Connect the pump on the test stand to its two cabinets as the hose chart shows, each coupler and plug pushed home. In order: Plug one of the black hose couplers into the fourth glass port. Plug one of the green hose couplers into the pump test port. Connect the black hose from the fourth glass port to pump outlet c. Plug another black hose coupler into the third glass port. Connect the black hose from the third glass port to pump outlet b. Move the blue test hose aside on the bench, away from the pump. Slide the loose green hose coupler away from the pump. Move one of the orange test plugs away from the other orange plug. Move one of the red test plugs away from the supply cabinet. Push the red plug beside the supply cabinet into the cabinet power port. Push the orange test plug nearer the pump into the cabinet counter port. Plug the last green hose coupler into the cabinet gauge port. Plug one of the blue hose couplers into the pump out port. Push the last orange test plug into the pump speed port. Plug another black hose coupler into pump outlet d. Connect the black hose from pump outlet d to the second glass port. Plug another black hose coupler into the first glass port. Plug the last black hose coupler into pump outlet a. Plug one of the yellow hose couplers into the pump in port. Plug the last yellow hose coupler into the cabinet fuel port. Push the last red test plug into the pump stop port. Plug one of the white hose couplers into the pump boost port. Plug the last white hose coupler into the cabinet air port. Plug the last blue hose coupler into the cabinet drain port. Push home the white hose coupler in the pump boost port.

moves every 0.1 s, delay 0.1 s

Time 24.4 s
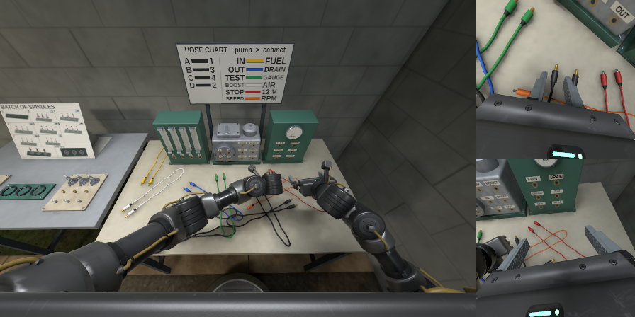C548 R571635347503558581599486506110e614634248 L518672360473582551588500547033e463619300 E500548

L499517502
L500512500
L500507500
L500503500
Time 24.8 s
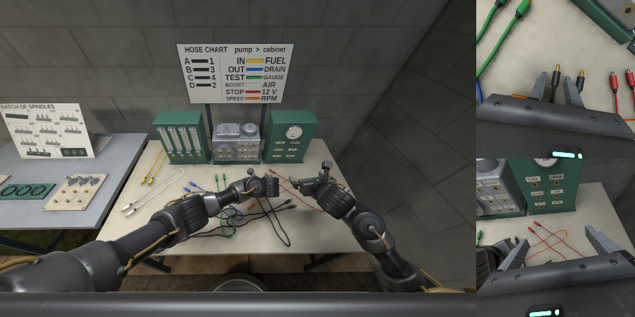C548 R570635347503558581599486506110e614634248 L517678361473582551588500547033e464618300 E500548

hold
hold
L500500500499500500467
hold
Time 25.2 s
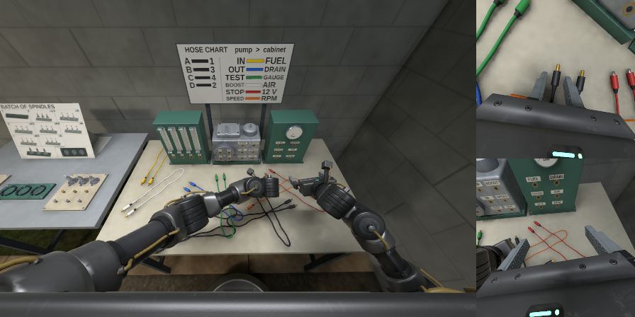C548 R571635347503558581599486506110e614634248 L517678361473582551588500547032e464618300 E500548

L500500500500500500500
hold
hold
hold
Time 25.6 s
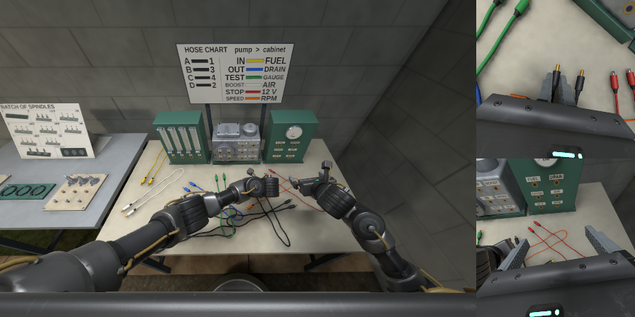C548 R570635347503558581599486506110e614634248 L517678361473582551588500547013e464618300 E500548

hold
hold
L500495499
L500490498
L501483497
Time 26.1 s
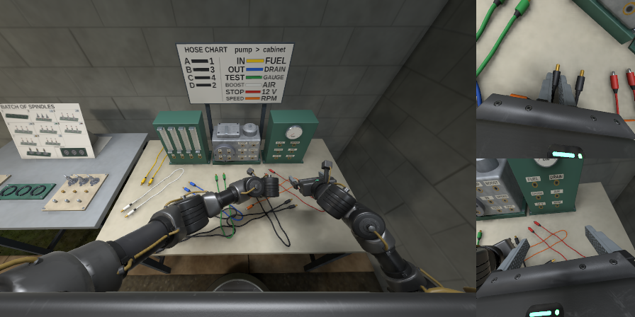C548 R570635347503558581599486506110e614634248 L517678361473582551588500547013e464618300 E500548

L502479496
L502480497
L501484498
L497488500500501500500
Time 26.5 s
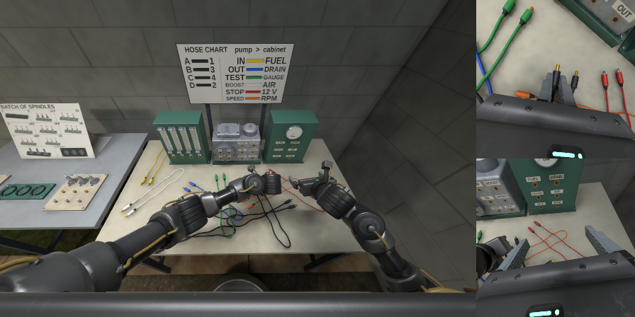C548 R570635347503558581599486506110e614634248 L518670359473582551588500547013e463619300 E500548

L491489503500502500500
L482487507500504500500
L473483511500506500500
L463483514500508500500
